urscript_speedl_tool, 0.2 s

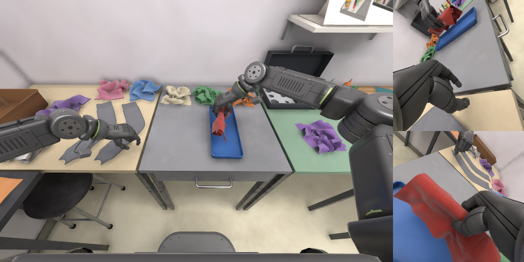R 103 397 427, 0 100 0, -100 0 3, 0, tips 14 37 103, 18 48 105, 3 47 104, -11 45 102, -24 46 92. L -240 428 301, 1 100 9, -88 5 -48, 14, tips 12 -21 104, 13 -58 105, 5 -37 63, -8 -34 55, -18 -33 50. Base. Head 0 49. Camera 1270, 0 75 66, 100 0 0

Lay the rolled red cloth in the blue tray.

speedl(in_tool([0.014, 0.045, 0.034, 0.00, 0.02, -0.34]), a=5) # right
rq_move(255) # right
set_thumb([0.000, 0.000, 0.000]) # right
set_index([0.000, 0.000, 0.000]) # right
set_middle([0.000, 0.000, 0.000]) # right
set_ring([0.000, 0.000, 0.000]) # right
set_little([0.000, 0.000, 0.000]) # right
speedl(in_tool([0.000, 0.000, 0.000, 0.00, 0.00, 0.00]), a=5) # left
rq_move(210) # left
set_thumb([0.000, 0.000, 0.000]) # left
set_index([0.000, 0.000, 0.000]) # left
set_middle([0.000, 0.000, 0.000]) # left
set_ring([0.000, 0.000, 0.000]) # left
set_little([0.000, 0.000, 0.000]) # left
set_base([0.000, 0.000, 0.00])
set_head([0.00, 0.00])
